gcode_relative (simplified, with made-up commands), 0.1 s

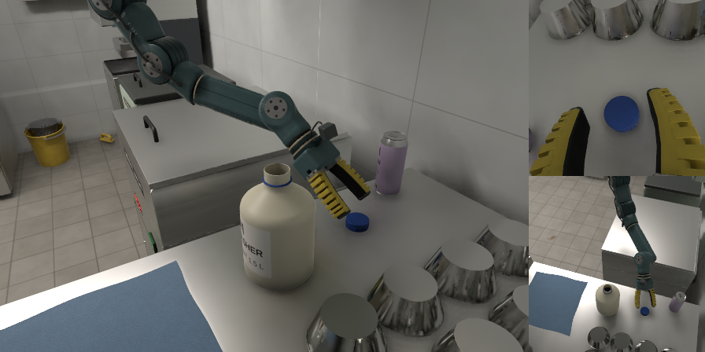R 447 294 46, 71 33 -63, 42 -91 0, 62. Base. Camera 903 -94 439, -79 36 -49, 43 90 -3

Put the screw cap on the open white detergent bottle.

G91 G1 X0.0 Y0.0 Z0.0 A0.0 B0.0 C0.0 S61.9
